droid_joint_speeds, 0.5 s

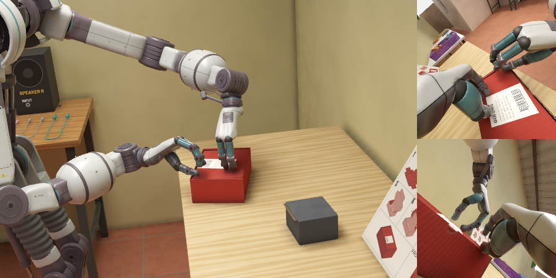R joints 9 20 -46 107 -84 -73 80, 571 -110 113, 76 -45 -47, 50 -7 86, 19, tips 21 38 154, 30 77 154, 6 77 154. L joints 70 23 -76 80 86 -63 -49, 672 -58 106, 4 10 -99, 11 99 10, 29, tips 22 -33 153, 30 -83 155, 5 -83 155. Torso joints 560. Base. Camera 747 -1777 823, -7 93 -35, 100 5 -8

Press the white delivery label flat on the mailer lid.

[0.00, 0.00, 0.00, 0.00, 0.00, 0.00, 0.00, 0.70, 0.000, 0.000, 0.000, 0.000, 0.000, 0.000, 0.000, 0.000, 0.000, -0.01, 0.04, 0.02, 0.01, 0.02, -0.01, -0.04, 0.76, 0.000, -0.002, 0.000, 0.000, 0.000, -0.002, 0.000, 0.000, 0.000, 0.000, 0.000, 0.000, 0.000]
